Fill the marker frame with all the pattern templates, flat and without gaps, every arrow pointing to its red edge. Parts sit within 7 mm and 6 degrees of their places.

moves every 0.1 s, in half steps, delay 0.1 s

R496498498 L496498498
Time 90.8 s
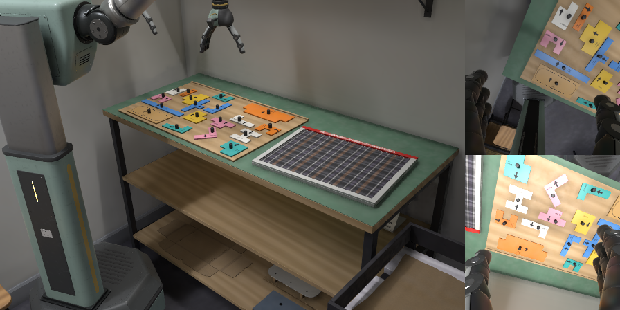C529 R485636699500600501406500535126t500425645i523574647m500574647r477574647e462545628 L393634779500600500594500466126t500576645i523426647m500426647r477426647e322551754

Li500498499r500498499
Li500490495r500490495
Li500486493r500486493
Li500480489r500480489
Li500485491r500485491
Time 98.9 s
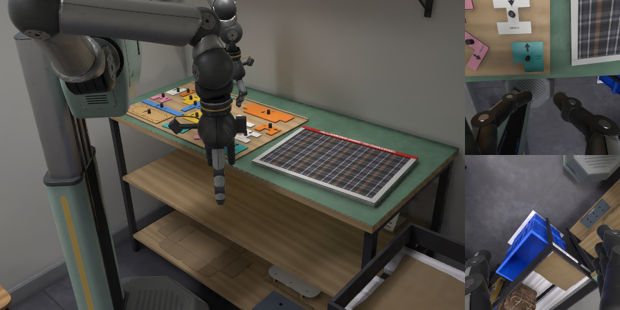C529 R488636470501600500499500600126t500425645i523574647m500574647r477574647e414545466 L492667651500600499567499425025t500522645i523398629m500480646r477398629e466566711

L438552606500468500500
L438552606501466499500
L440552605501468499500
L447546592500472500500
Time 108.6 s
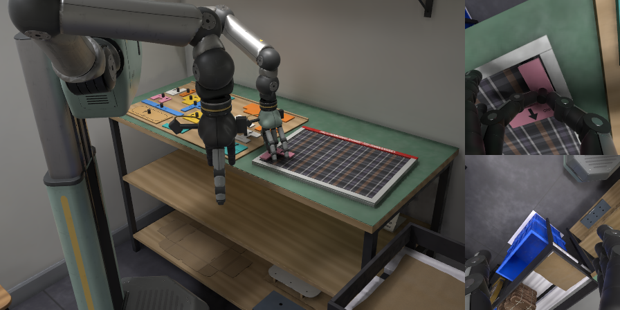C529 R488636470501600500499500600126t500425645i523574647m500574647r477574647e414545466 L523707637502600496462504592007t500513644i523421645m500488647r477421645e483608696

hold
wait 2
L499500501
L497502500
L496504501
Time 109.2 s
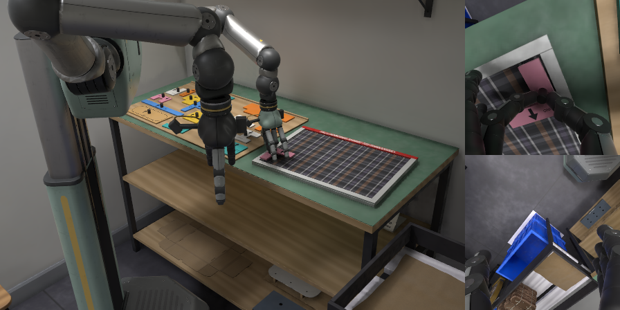C529 R488636470501600500499500600126t500425645i523574647m500574647r477574647e414545466 L523707637502600496462504592007t500513644i523421645m500488647r477421645e483608696

L497504503
L499504501
L499506501
L496504501
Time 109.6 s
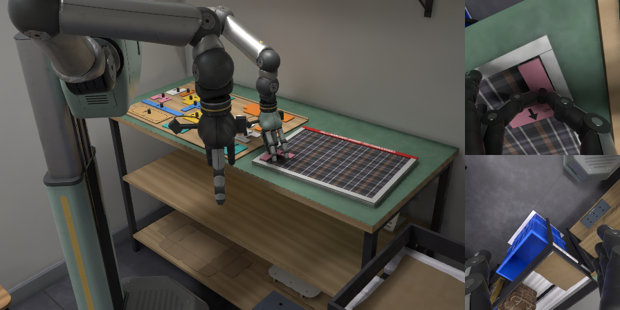C529 R488636470501600500499500600126t500425645i523574647m500574647r477574647e414545466 L523708637502600496462505592007t500513644i523421645m500488647r477421645e483609695

L494502503
L494502503
L497504503
hold
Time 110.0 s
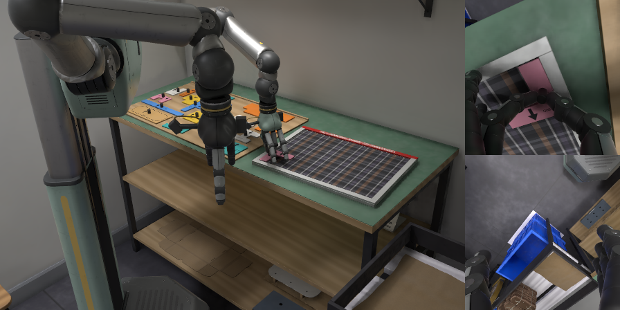C529 R488636470501600500499500600126t500425645i523574647m500574647r477574647e414545466 L522709637502600496462505592007t500513644i523421645m500488647r477421645e483609696

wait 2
Lt500489495m500519491
Lt500499500m500501500
Lt500501500m500499500
hold
Lt500501499m500500499
hold
Lt500505500i500498499m500496500r500498499
Lt500509500i500488493m500493499r500488493
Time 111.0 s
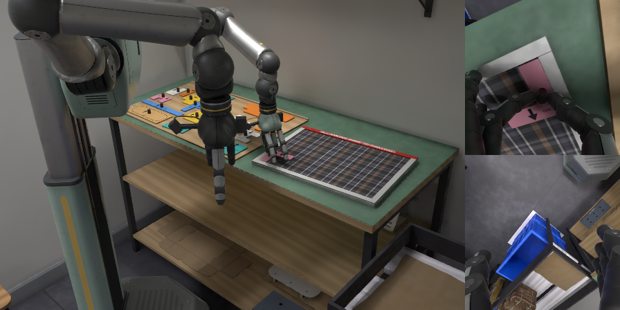C529 R488636470501600500499500600126t500425645i523574647m500574647r477574647e414545466 L523710637502600496462504592012t500515644i523421645m500485647r477421645e483610695

Li500483490m500493500r500483490
Lt500504501i500483489m500496500r500483489
Li500489492m500499500r500489492
Li500494495r500494495
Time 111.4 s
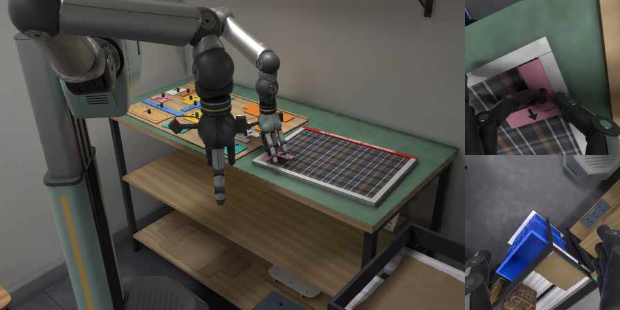C529 R488636470501600500499500600126t500425645i523574647m500574647r477574647e414545466 L522710637502600496462504592026t500522645i523406636m500479646r477405636e483610695

L499484501i500496496r500496496
L499458501i500496496r500496496
L496450510500504500500
L491466522499508501500i500498498r500498498
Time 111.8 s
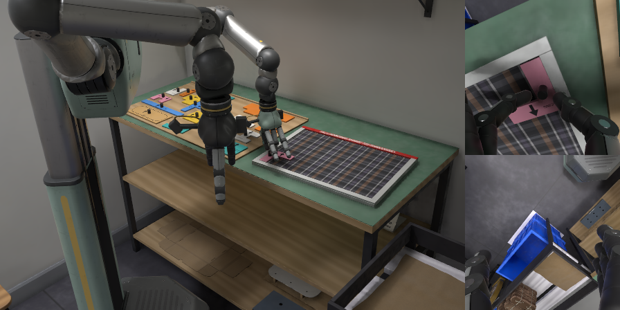C529 R488636470501600500499500600126t500425645i523574647m500574647r477574647e414545466 L523706637502600496462505592026t500522645i523402633m500479646r477402633e483608696

L483486543499514501500e482482534
L476494567500524500500
L468498591503532500500i500498498r500495495
L462498611503538500500
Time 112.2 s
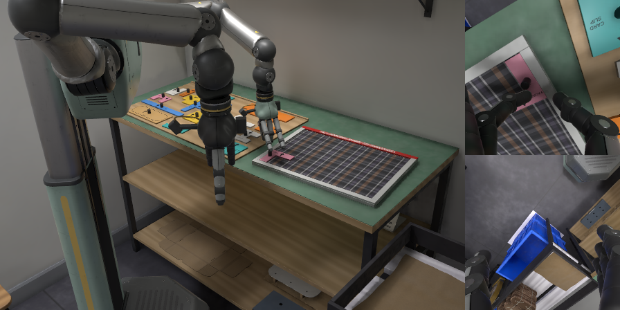C529 R488636470500600500499500600126t500425645i523574647m500574647r477574647e414545466 L519701645501600496473505596026t500522645i523403634m500479646r477403634e478603704

L458500618501542501500
L458500621501544501500e432484568
L458500621503542500500e426480562
L459498619503542500500i500495496
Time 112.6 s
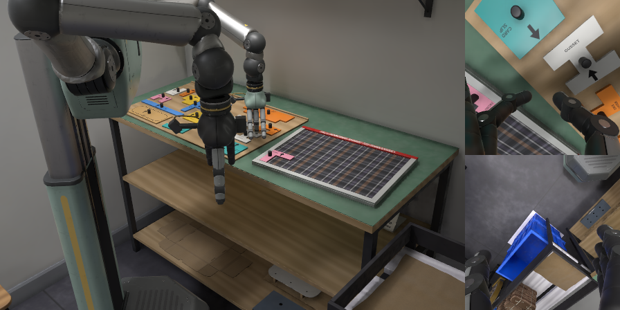C529 R488636471501600500499500600126t500425645i523574647m500574647r477574647e414546466 L511701671500600497503503600026t500522645i523405635m500479646r477402633e464600720

L459500619503544500500
L458500621504544499500i500496497
L462498611504540499500i500496496
L465500600503536500500i500496497
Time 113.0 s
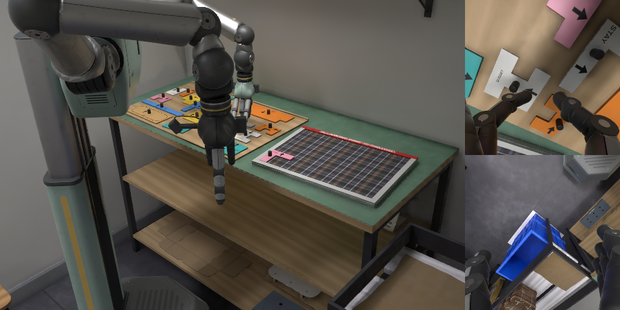C529 R488636471501600500499500600126t500425645i523574647m500574647r477574647e414545466 L502701697499600499535502594026t500522645i523401632m500479646r477402633e446598732

L473506576503528500500
L482516550503518500500
L489516527501510499500
L496508510
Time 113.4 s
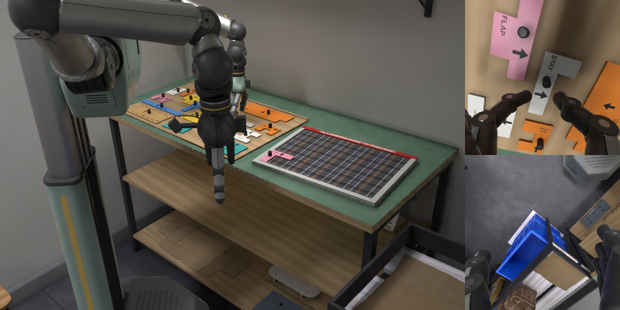C529 R487636471501600500499500600126t500425645i523574647m500574647r477574647e414545466 L496703714499600500554501584026t500522645i523398629m500479646r477402633e435599737

hold
hold
hold
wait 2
L500498497
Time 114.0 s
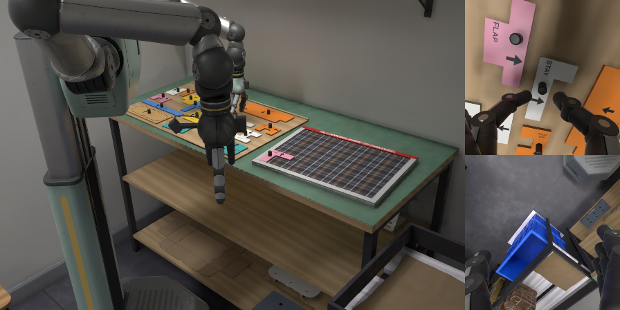C529 R488636471501600500499500600126t500425645i523574647m500574647r477574647e414545466 L495704715500600500556500583026t500522645i523398629m500479646r477402633e434599737

hold
hold
hold
L499506499
L499514499
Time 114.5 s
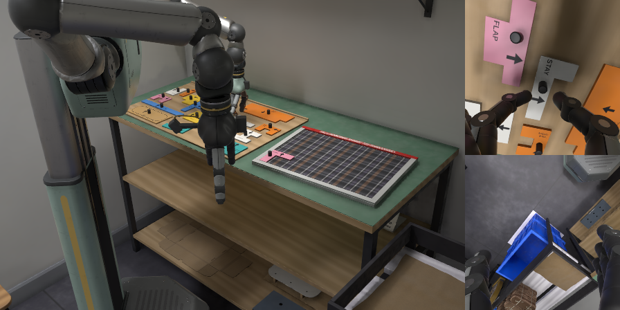C529 R488636471501600500499500600126t500425645i523574647m500574647r477574647e414545466 L496704715500600500556500583026t500522645i523398629m500479646r477402633e434599737

L499522499
L499524499
L497520500
L499512501
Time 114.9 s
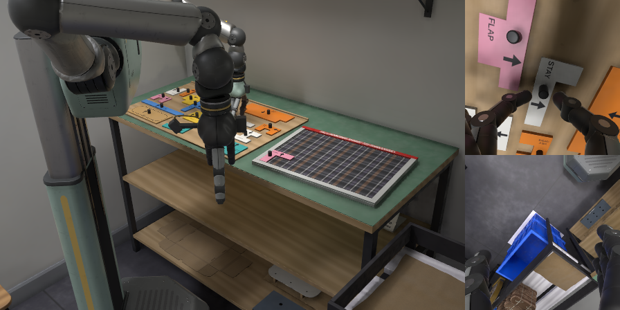C529 R488636471501600500499500600126t500425645i523574647m500574647r477574647e414545466 L496709715499600500556500583026t500522645i523398629m500479646r477402633e436600736

L497506500
hold
hold
Lt500497499m500501500
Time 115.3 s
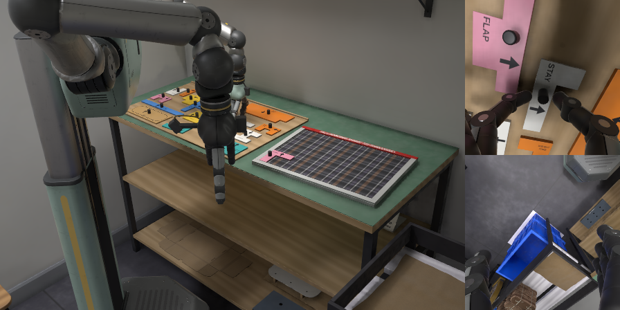C529 R488636471501600500499500600126t500425645i523574647m500574647r477574647e414545466 L496711715500600500556500583026t500522645i523398629m500479646r477402633e436601736

Lt500494499m500504500
hold
Lt500495500m500504500
Lt500496500m500504500
Lt500496500m500504500
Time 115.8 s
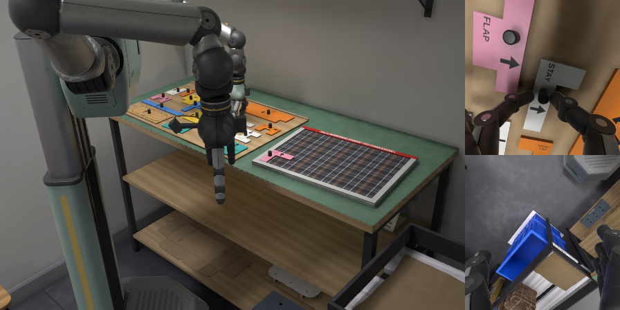C529 R488636471501600500499500600126t500425645i523574647m500574647r477574647e414545466 L496711715500600500556500583017t500517645i523398629m500483646r477402633e436601736

Lt500496500m500504500
Lt500496500m500505500
Lt500497499m500506498
Lt500488494i500505504m500519491r500498498
Lt500481490i500506505m500530483r500501501
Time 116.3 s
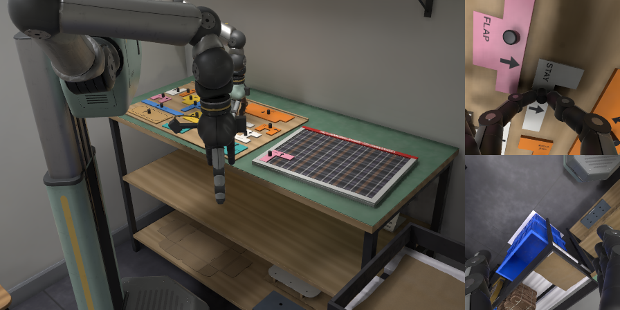C529 R488636471501600500499500600126t500425645i523574647m500574647r477574647e414545466 L496711715500600500556500583010t500514645i523398629m500486647r477402633e436601736

Lt500479488i500506505m500532481r500504503
Lt500479489i500506505m500532481r500505504
L499490499i500506505r500505504
L499480499t500480490i500507505r500505504
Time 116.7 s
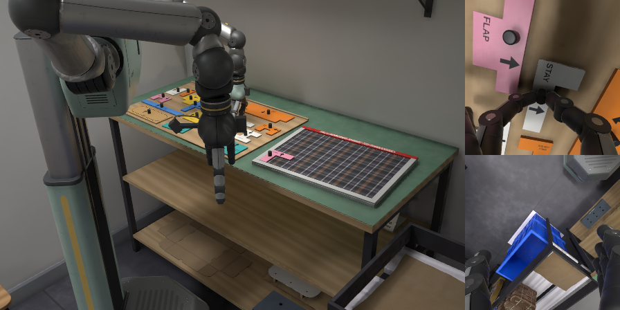C529 R488636471501600500499500600126t500425645i523574647m500574647r477574647e414545466 L496711715499600500556500583007t500512644i523405635m500487646r477407637e436601736

L499468501i500507504r500503502
L499460501
L500456500i500506503r500501500e496482504
L499460499i500507504
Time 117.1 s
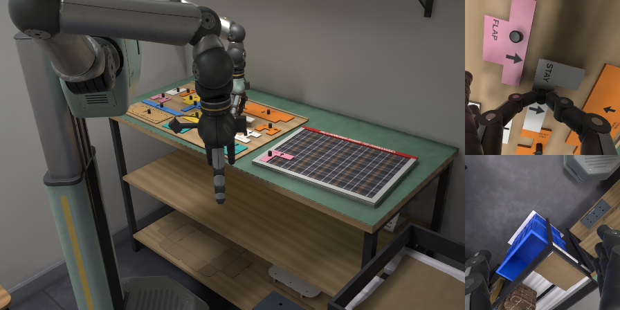C529 R488636471501600500499500600126t500425645i523574647m500574647r477574647e414545466 L496703715500600500556500583007t500512644i523413640m500487646r477412641e434599737

L499474501
Li500507503
hold
L499500499
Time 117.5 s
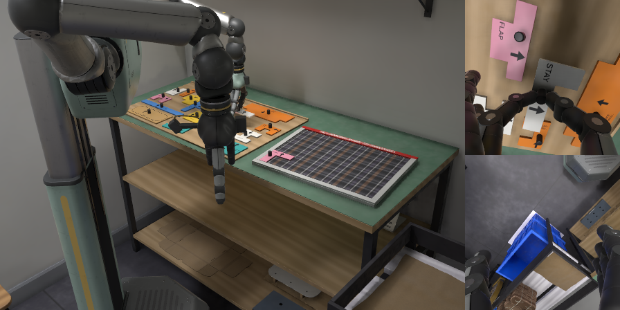C529 R488636471501600500499500600126t500425645i523574647m500574647r477574647e414545466 L496699715500600500555500583007t500512644i523420644m500487646r477416643e433597737

hold
hold
L505492487
L515486472
L529488450499500501500
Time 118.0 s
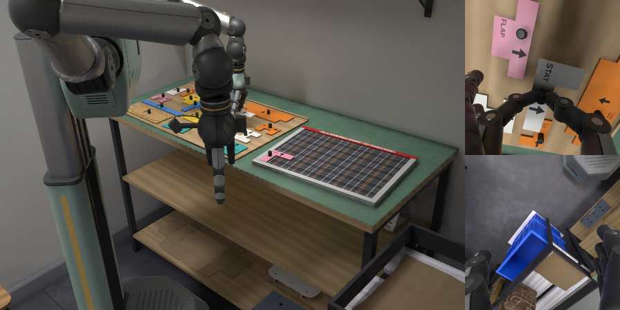C529 R488636471501600500499500600126t500425645i523574647m500574647r477574647e414545466 L497699713500600500556500583007t500512644i523422645m500487646r477416643e434597737

L541494427499498501500
L552498409499496501500
L559500397499496501500
L562498391499496501500
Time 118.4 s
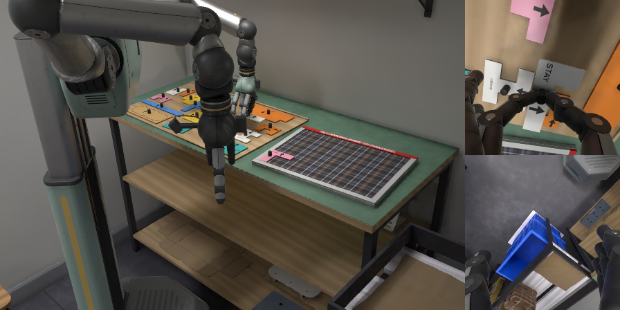C529 R488636471501600500499500600126t500425645i523574647m500574647r477574647e414545466 L507698696499600499554501584007t500512644i523422645m500487646r477416643e447597732

L562498391497496503500e594500430
Re504502502 L563498393e589500426
L560498395497498500500e582504421
L558498401497496500500
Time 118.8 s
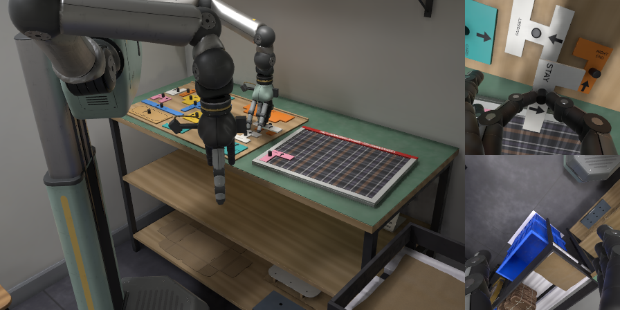C529 R488636470501600500499500600126t500425645i523574647m500574647r477574647e414545466 L522698672497600498552503585007t500512644i523422645m500487646r477416643e468597717

L553498408497496500500
L546498420
L538498433499498499500
L531500448
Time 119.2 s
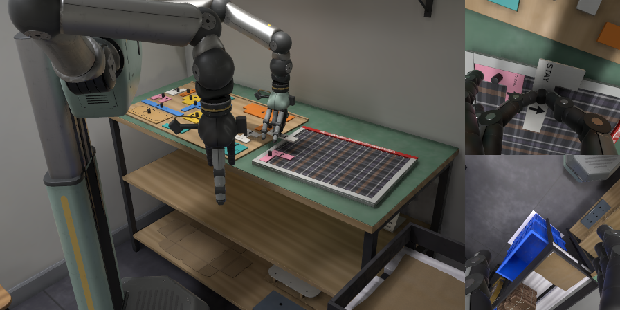C529 R488636470501600500499500600126t500425645i523574647m500574647r477574647e414545466 L533698652496600496550505587007t500512644i523422645m500487646r477416643e481599700

L525502460497498500500
L515510475
L506520486
L502526496
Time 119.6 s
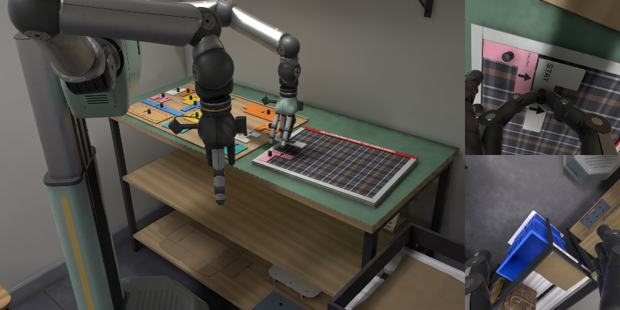C529 R488636470501600500499500600126t500425645i523574647m500574647r477574647e414545466 L538700644496600495548506587007t500512644i523422645m500487646r477416643e486601690

L500528500
L497526503
L497522503
L499512501
